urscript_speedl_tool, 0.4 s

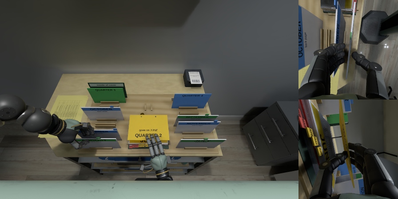R 14 695 245, -29 -15 95, 8 -99 -14, 0, tips 0 -8 144, 23 6 146, 0 6 146, -23 6 146. L -282 620 224, 30 95 11, 3 10 -99, 17, tips 0 18 145, 23 -16 146, 0 -17 146, -23 -16 146. Base. Head 0 55. Camera 793, 0 82 57, 100 0 0

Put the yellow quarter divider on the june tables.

speedl(in_tool([-0.002, -0.016, 0.001, 0.52, -0.02, -0.01]), a=5) # right
rq_move(254) # right
set_thumb([0.000, -0.075, 0.049]) # right
set_index([0.000, 0.043, 0.021]) # right
set_middle([0.000, 0.050, 0.025]) # right
set_ring([0.000, 0.042, 0.019]) # right
speedl(in_tool([0.000, 0.000, 0.000, 0.00, 0.00, 0.00]), a=5) # left
rq_move(221) # left
set_thumb([0.000, 0.000, 0.000]) # left
set_index([0.000, 0.000, 0.000]) # left
set_middle([0.000, 0.000, 0.000]) # left
set_ring([0.000, 0.000, 0.000]) # left
set_base([0.000, 0.000, 0.000])
set_head([0.00, 0.00])
